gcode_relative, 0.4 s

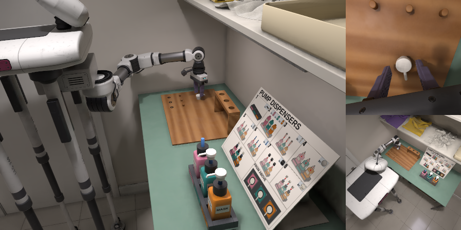R 733 270 48, 0 0 -100, -29 96 0, 48. Base. Camera 406 -1012 703, 11 85 -52, 98 -17 -6

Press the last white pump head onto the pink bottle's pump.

G91 G1 X-0.3 Y-0.2 Z-13.0
